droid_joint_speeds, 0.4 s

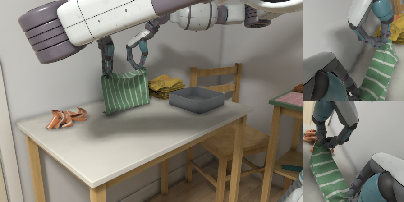R joints 83 50 -73 99 65 -61 20, 745 -195 205, -9 -5 -100, 87 48 -10, 0, tips 22 51 152, 29 70 154, 5 68 153. L joints 83 29 -72 90 61 -66 16, 766 -22 206, -6 6 -100, -73 68 9, 0, tips 21 -52 151, 29 -69 154, 6 -67 152. Torso joints 527. Camera -117 753 439, 61 -73 -30, -77 -64 0

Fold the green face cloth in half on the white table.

[-0.13, 0.05, -0.02, 0.13, -0.14, 0.07, 0.11, 1.00, 0.000, 0.000, 0.000, 0.000, 0.000, 0.000, 0.000, 0.000, 0.000, -0.12, 0.07, -0.03, 0.14, -0.12, 0.05, 0.09, 1.00, 0.000, 0.000, 0.000, 0.000, 0.000, 0.000, 0.000, 0.000, 0.000, 0.000]
